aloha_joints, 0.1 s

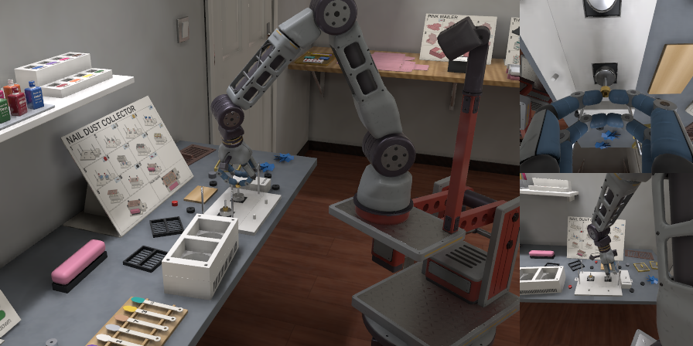R joints 32 20 120 -22 51 40, 635 -281 843, -27 -17 -95, 55 -83 -1, 7, tips 18 -12 131, 18 11 131, -18 6 131, -18 -6 131. Torso joints 276. Base. Camera 1489 954 1530, -55 -73 -40, -80 60 0
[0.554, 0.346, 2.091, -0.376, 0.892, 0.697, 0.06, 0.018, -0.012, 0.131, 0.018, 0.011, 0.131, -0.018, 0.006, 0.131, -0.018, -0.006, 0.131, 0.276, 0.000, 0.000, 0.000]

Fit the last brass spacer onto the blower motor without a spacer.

[0.554, 0.356, 2.096, -0.381, 0.878, 0.705, 0.00, 0.018, -0.008, 0.129, 0.018, 0.006, 0.128, -0.018, 0.002, 0.129, -0.018, -0.002, 0.129, 0.276, 0.000, 0.000, 0.000]
